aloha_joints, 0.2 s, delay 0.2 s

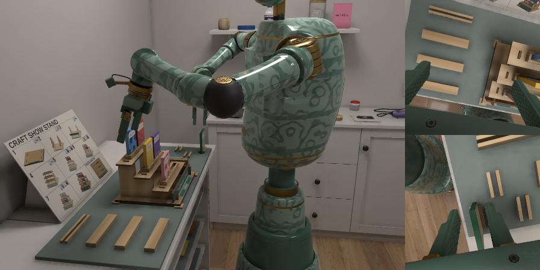R joints 75 94 -105 131 -117 60 -54, 272 -346 162, 8 27 -96, 96 -27 1, 34. L joints 78 41 -71 101 -145 105 8, 531 186 299, 32 -9 -94, -26 -97 0, 108. Torso joints 440. Base. Camera 418 1273 636, -9 -95 -31, -99 10 -2
[1.364, 0.720, -1.235, 1.765, -2.531, 1.825, 0.143, 0.98, 1.316, 1.633, -1.825, 2.289, -2.047, 1.056, -0.940, 0.31, 0.440, 0.000, 0.000, 0.000]

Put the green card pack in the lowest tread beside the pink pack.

[1.365, 0.719, -1.236, 1.765, -2.532, 1.826, 0.143, 0.98, 1.298, 1.697, -1.821, 2.256, -1.987, 1.045, -1.056, 0.33, 0.440, 0.000, 0.000, 0.000]
